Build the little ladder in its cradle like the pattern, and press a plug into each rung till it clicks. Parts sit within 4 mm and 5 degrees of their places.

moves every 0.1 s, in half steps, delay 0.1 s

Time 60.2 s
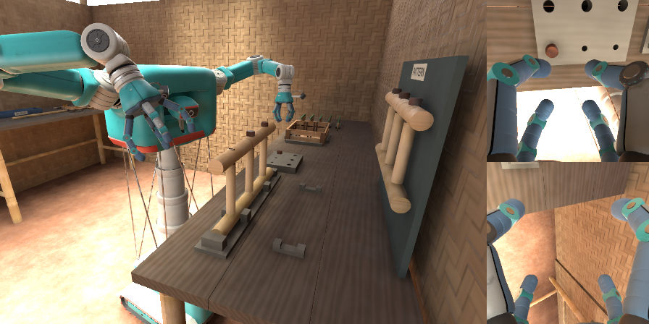C520 R461539381552583480529461413100t500444623i557500623m500557623r443500623e362502395 L553563564502599487538487408046t500530623i530500623m500470623r470500623e522501636

L494600510511500502500
L494592510511500502500
L494572510509500502500
L496548507504500501500
L497522503503500500500
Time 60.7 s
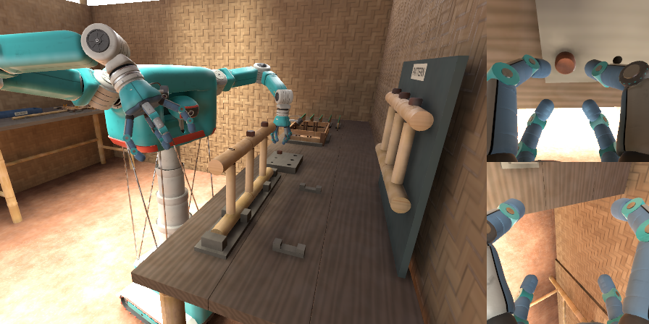C520 R461539381552583480529461413100t500444623i557500623m500557623r443500623e362502395 L551589567499600498538498408046t500530623i530500623m500470623r470500623e528511632

hold
hold
hold
L500512500t500495500i495500500m500505500r505500500
L500530500
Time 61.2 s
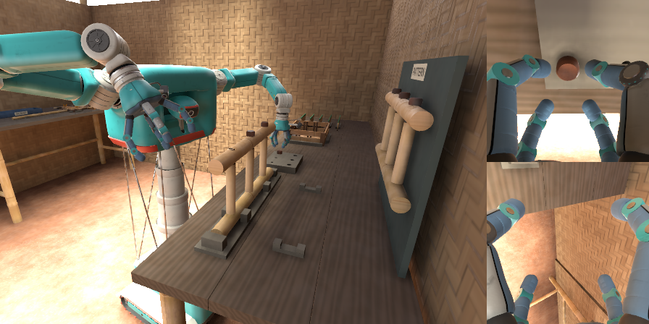C520 R461539381552583480529461413100t500444623i557500623m500557623r443500623e362502395 L551593567499600499538500408046t500529623i529500623m500470623r470500623e529513631

L501540501t500495500i495500500m500505500r505500500
L500538500t500495500i495500500m500505500r505500500
L499528501t500496500i495500500m500505500r505500500
L499514501t500495500i495500500m500505500r505500500
Lt500496500i496500500m500505500r505500500
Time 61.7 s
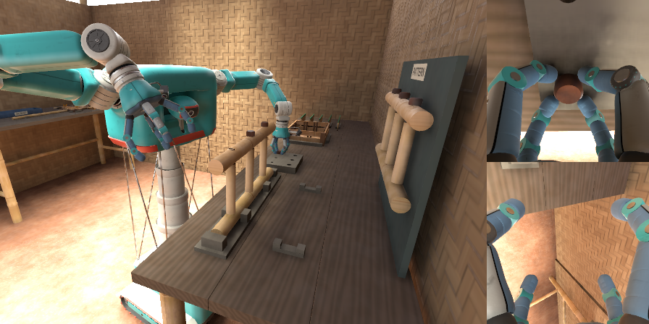C520 R461539381552583480529461413100t500444623i557500623m500557623r443500623e362502395 L552601567499600499539500408030t500521623i522500623m500478623r477500623e531518630

L497506500t500495500i496500500m500505500r505500500
Lt500495500i496500500m500505500r505500500
Lt500501500i496500500m500501500r505500500
Lt500493497i490500496m500511495r511500495
L499506501t500478486i470500480m500532479r531500479
L499488501t500466473i458500459m500543459r543500458
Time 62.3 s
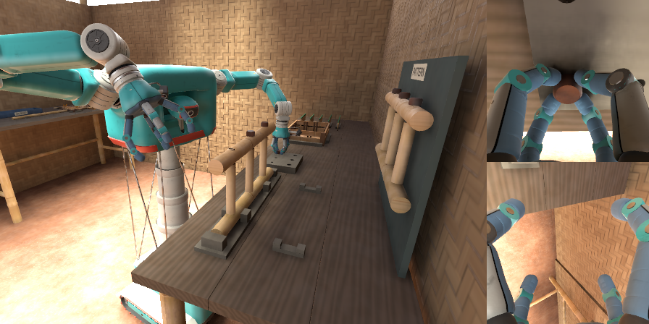C520 R461539381552583480529461413100t500444623i557500623m500557623r443500623e362502395 L552601567499600499538499408022t500517623i517500623m500482623r482500623e531518630

L499462501t500465469i456500453m500545452r545500451
L501428496r544500452
L502406489t500466470i457500454m500544453
L505398486i457500455
L506396484
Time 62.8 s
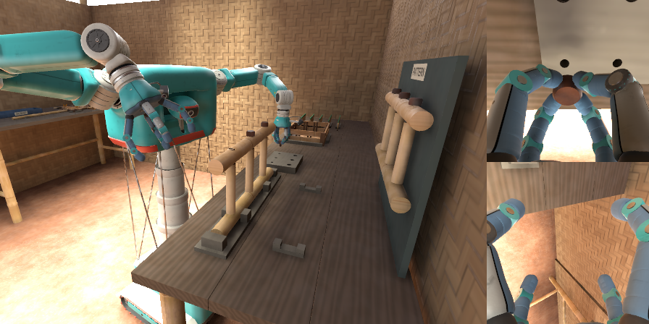C520 R461539381552583480529461413100t500444623i557500623m500557623r443500623e362502395 L552585566499600499538499408019t500515622i516500621m500483622r484500622e529512631

L505394483
L505392483
L505396486e502472489
L505398486e505474486
L505402486
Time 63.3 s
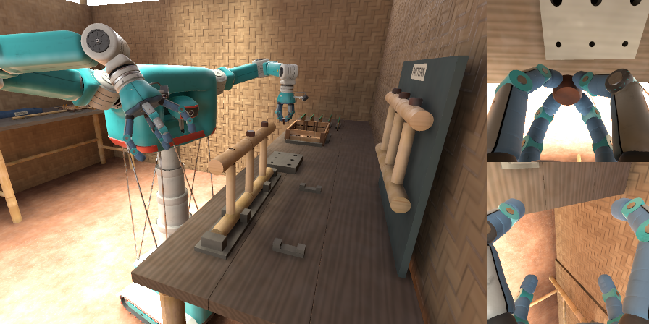C520 R461539381552583480529461413100t500444623i557500623m500557623r443500623e362502395 L554557561499600499538499408019t500515622i516500621m500483622r484500622e529504630

L505408486
L502430489
L501454493
L501478496
L500492500500498500500
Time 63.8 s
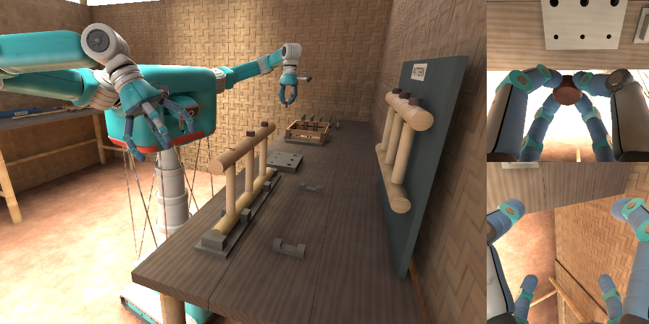C520 R461539381552583480529461413100t500444623i557500623m500557623r443500623e362502395 L554538558499600499538499408019t500515622i516500621m500483622r484500622e531500625

hold
L499498501
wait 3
L500500500
hold
hold
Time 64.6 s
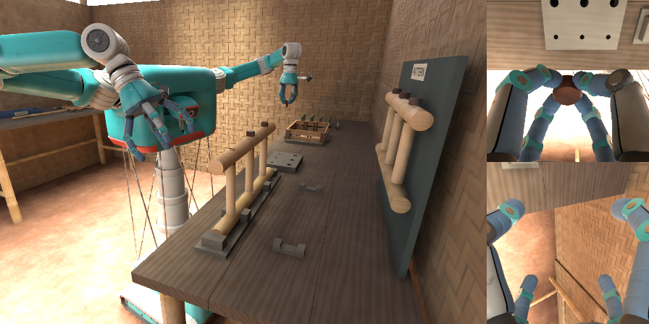C520 R461539381552583480529461413100t500444623i557500623m500557623r443500623e362502395 L554538558499600499539499408019t500515622i516500621m500483622r484500622e532500625

hold
B500500496
B502500486
B503500469
R497498500 B504499453
R496498499 L499498499 B506498443
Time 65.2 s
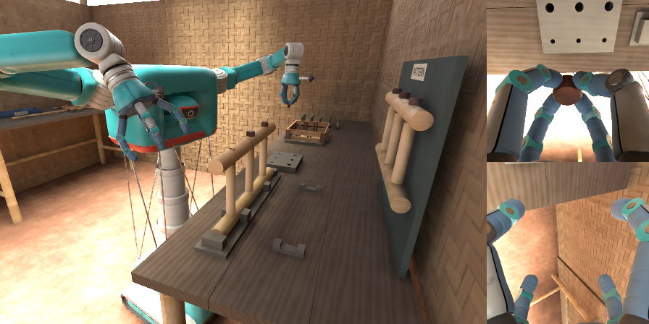C520 R456539379551583477525461412100t500444623i557500623m500557623r443500623e357502397 L556538552499600499535499406019t500515622i516500621m500483622r484500622e536500620

L500498497 B507496436
L501498496 B507495433
B507493436
B506491444
R500498500 B506489453
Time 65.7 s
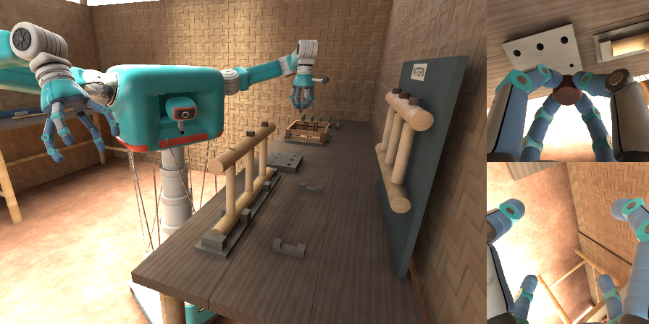C520 R421539375544583465502461408100t500444623i557500623m500557623r443500623e330502417 L562538517498600499511499401019t500515622i516500621m500483622r484500622e560500588

B505487462
R500498500 L499498501 B504486475
R501498501 B503485486
R503496503 L499496507
L499496507
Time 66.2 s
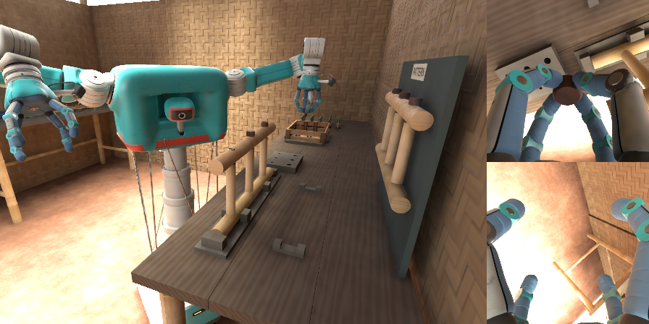C520 R406539375539583461491461408100t500444623i557500623m500557623r443500623e320502429 L562538500498600500499500400019t500515622i516500621m500483622r484500622e568500570

Lt500467471
hold
hold
hold
hold
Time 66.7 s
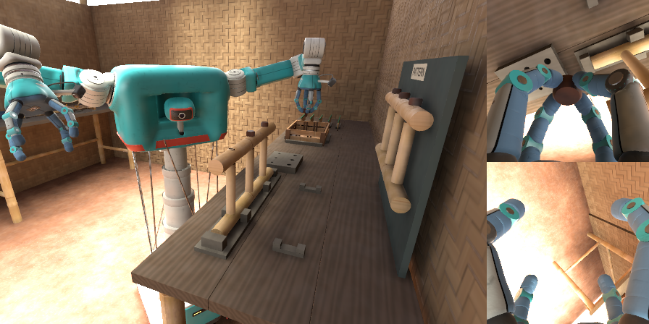C520 R405539375539583460491461409100t500444623i557500623m500557623r443500623e320502429 L562538499498600500498500400019t500515621i516500621m500483622r484500622e569500570

hold
L486498485497496500500 B500500500
L471496469492490501500
L456494450487486502500
L445496435485482502500
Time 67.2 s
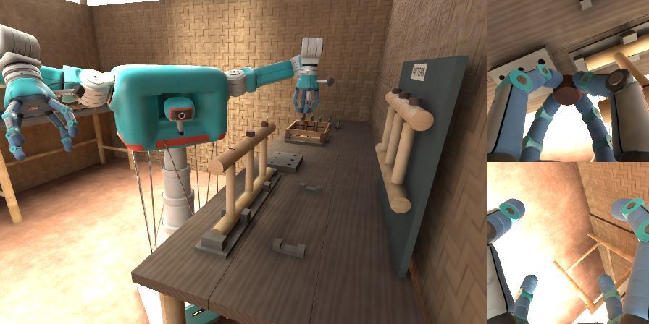C520 R405539376539583460491461409100t500444623i557500623m500557623r443500623e320502429 L559538496498600497502497400019t500515621i516500621m500483622r484500622e569501568

L439498424482478503500
L436496425480476504500
R500496503 L433494425480478504500
L435496426482478503500
R500498500 L434498423480478504500
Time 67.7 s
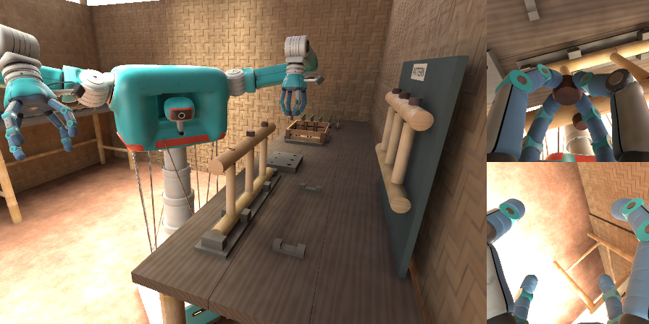C520 R405539376539583460491461409100t500444623i557500623m500557623r443500623e320502429 L543538476497598480521481404019t500515621i516500621m500483622r484500622e571504551

L434498423482478503500e487500421
L434498423490482502500
L433498422499488501500
L434502420509494502500
L436502422516498500500
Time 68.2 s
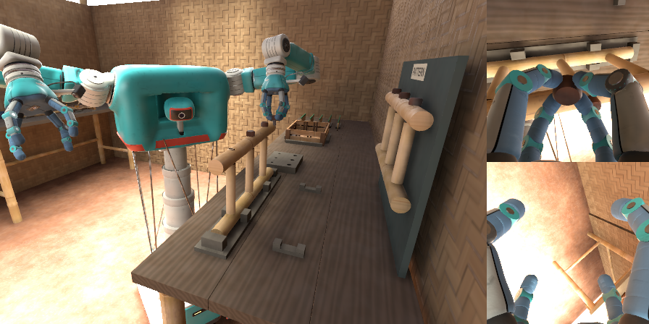C520 R405539375539583460491461409100t500444623i557500623m500557623r443500623e320503429 L525538453499595469538472412019t500515621i516500621m500483622r484500622e566504526

L436502422517500499500
L436502422517500499500
L434504420518500500500
L436504422518500500500
L437504426517500499500
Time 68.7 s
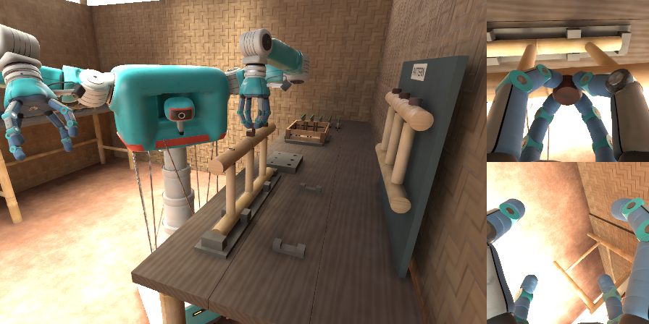C520 R405539375539583460491461409100t500444623i557500623m500557623r443500623e320503429 L507539431499599486539487409019t500515621i516500621m500483622r484500622e547503497

L443502431514500499500
L457500449511500499500
L474498469506500500500
L489498485
L497498497500500500500
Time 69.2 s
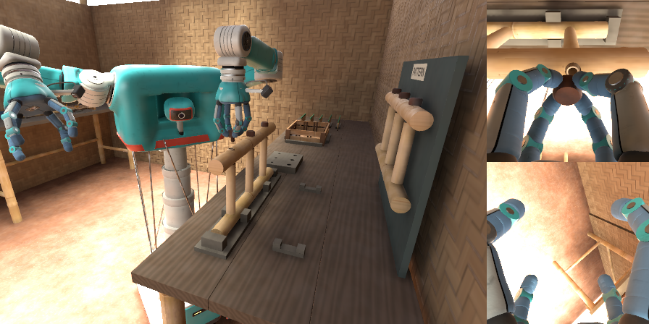C520 R405539375539583460491461409100t500444623i557500623m500557623r443500623e320503429 L494541416499600499539500408019t500515621i516500621m500483622r484500622e521501482

hold
hold
hold
hold
hold
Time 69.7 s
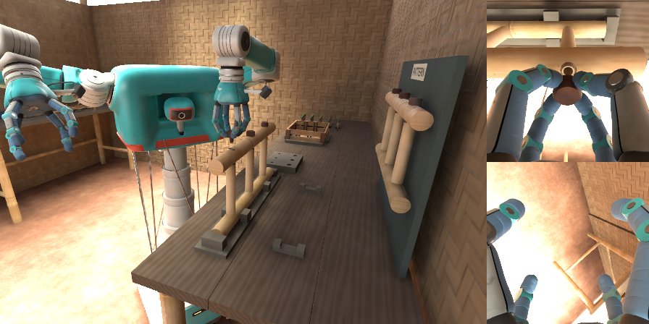C520 R405539375539583460491461409100t500444623i557500623m500557623r443500623e320503429 L494541415499600499539500408019t500515621i516500621m500483622r484500622e520501481

L499496501
hold
hold
hold
L497508500
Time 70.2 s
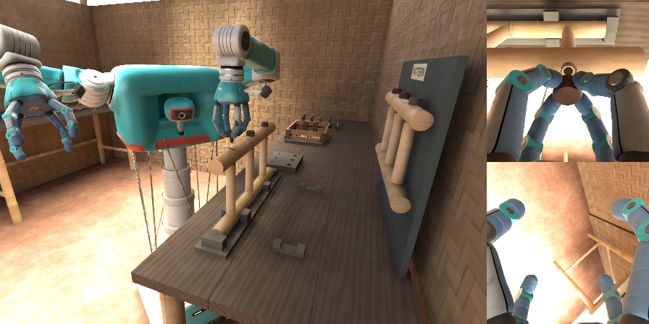C520 R405539375539583460491461409100t500444623i557500623m500557623r443500623e320503428 L494541415499600499539500408019t500515621i516500621m500483622r484500622e520501481

L494520500t500467472m500544452
L496522502
L497516503
L500514503
L500512503
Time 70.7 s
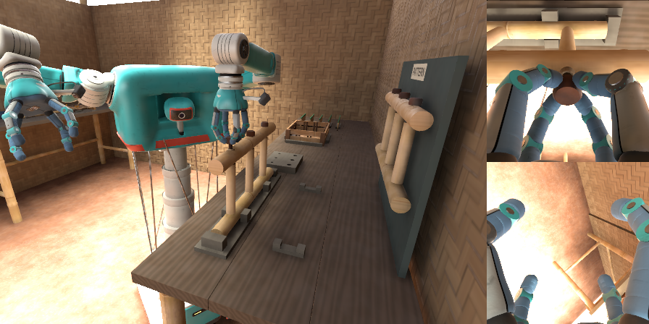C520 R405539375539583460491461409100t500444623i557500623m500557623r443500623e320503428 L493545415499600499539500408019t500515622i516500621m500483622r484500622e521504481

L499508501
R499498501
hold
L501506501
L501508501
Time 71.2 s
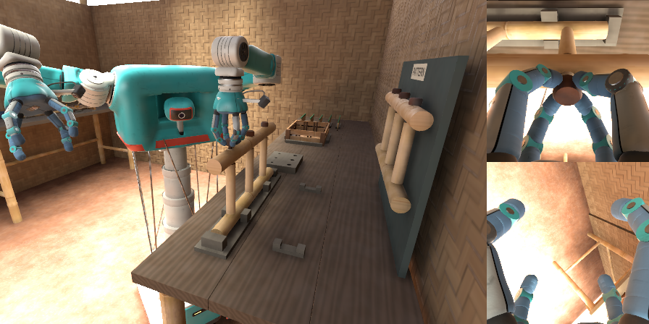C520 R405539376539583460491461409100t500444623i557500623m500557623r443500623e320502429 L493546415499600499539500408019t500515622i516500621m500483622r484500622e521504481

L500518500
L500528500
L500528500
L501532501t500466470m500544454
hold
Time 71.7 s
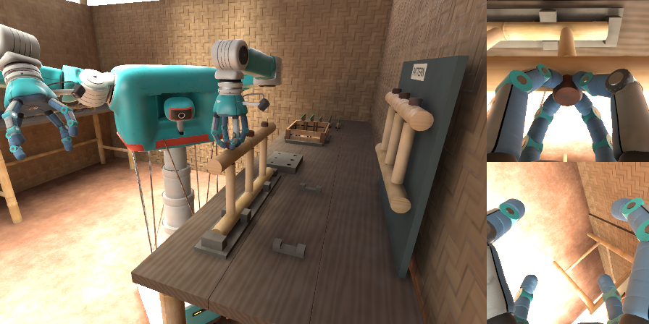C520 R405538376539583460491460409100t500444623i557500623m500557623r443500623e320502429 L493548415499600498539499408019t500515622i516500621m500483621r484500622e522505481

hold
L501512501
L501502501
L501500501
hold
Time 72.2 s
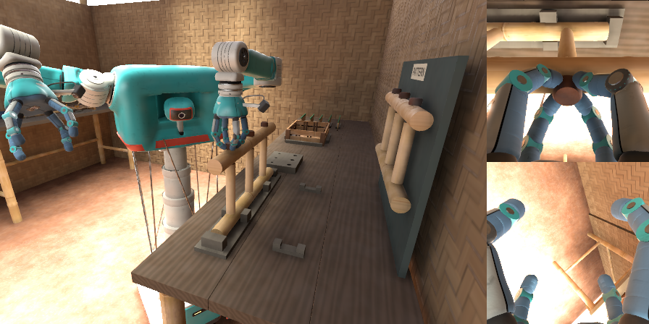C520 R405539376539583460491461409100t500444623i557500623m500557623r443500623e320502429 L493549415499600499539499408019t500515621i516500621m500483621r484500622e522506481

hold
hold
L500498500t500473480i463500469m500538469r538500468
Lt500490494i484500492m500516492r516500492
Lt500501500i500500501m500500501r500500501
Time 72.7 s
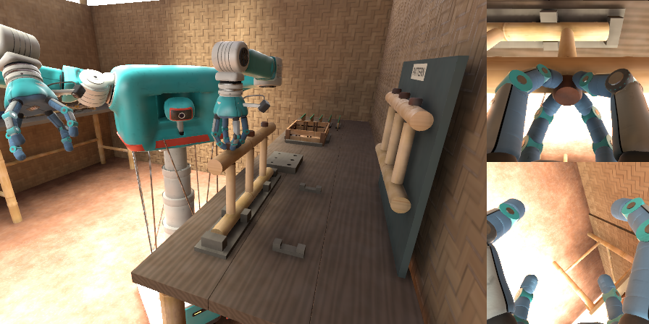C520 R405539375539583460491461409100t500444623i557500623m500557623r443500623e320502429 L493549415499600499539500408019t500515621i516500621m500483622r484500622e522506481

Lt500502500i501500500m500499500r499500500
Lt500502500i502500500m500498500r498500500
L501496501t500503500i503500499m500497499r497500499
L500478503t500513501i513500500m500487500r486500500
L499458504t500517501i518500500m500483500r482500500
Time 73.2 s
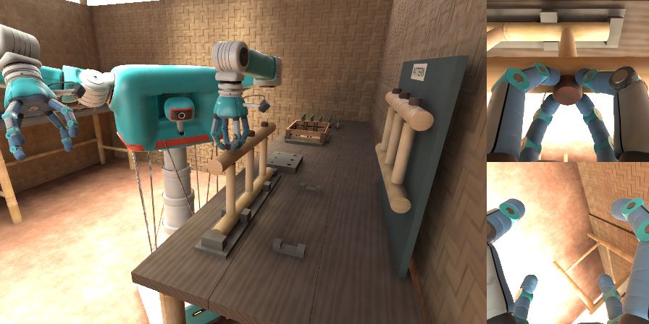C520 R405539375539583460491461409100t500444623i557500623m500557623r443500623e320502429 L493549415499600499539500408026t500519622i519500622m500480622r480500623e522506481

L499444513493500499500i514500501m500486501r486500501
L497438524484500500500
L499448537476500500500
L500464545469500502500t500501500
L500472551466500502500i501500500
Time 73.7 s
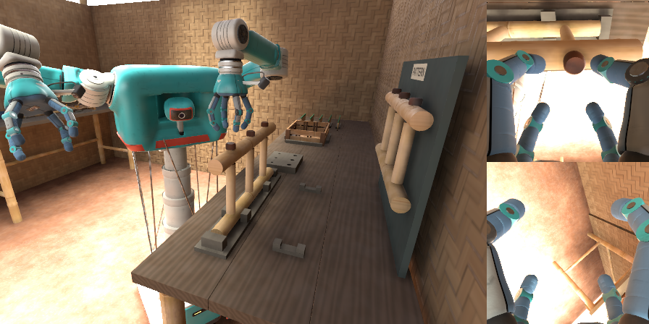C520 R405539375539583460491461409100t500444623i557500623m500557623r443500623e320502429 L493536419500599488539489408059t500536623i536500623m500464623r464500623e530499486

L500474554466500499500
L497476551467500501500
L496478547470500500500
L498482536479500500500
L497488524486500501500
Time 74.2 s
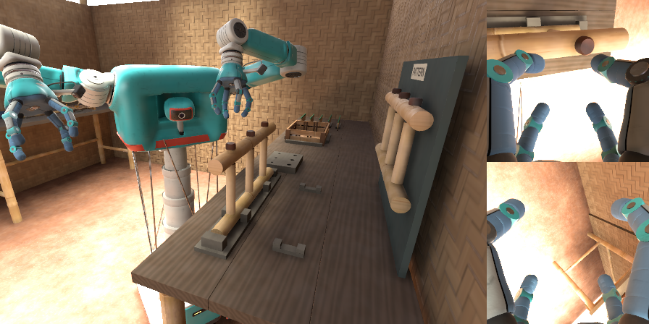C520 R405539375539583460491461409100t500444623i557500623m500557623r443500623e320502429 L493529432500591458539461417060t500537623i536500623m500463623r464500623e547497500

L498494511
hold
L499498501
hold
hold
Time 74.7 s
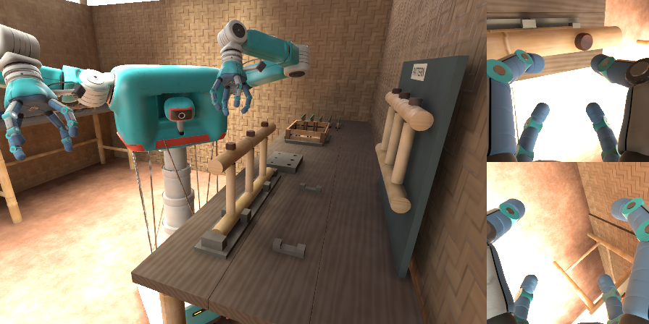C520 R405539375539583460491461409100t500444623i557500623m500557623r443500623e320502429 L493528435499588452540456419060t500537623i536500623m500463623r464500623e550497503

hold
hold
hold
L499498501
hold
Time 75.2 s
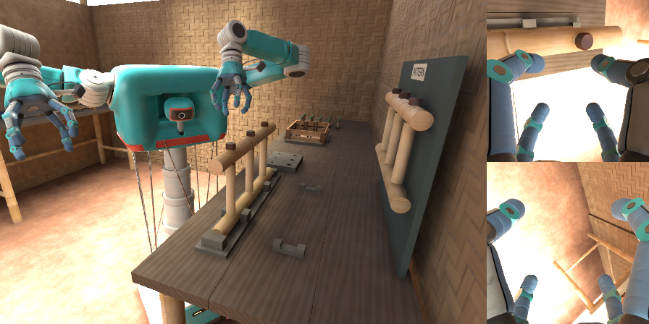C520 R405539375539583460491461409100t500444623i557500623m500557623r443500623e320502429 L493528435499588452540456419060t500537623i536500623m500463623r464500623e550497503

hold
hold
hold
hold
hold
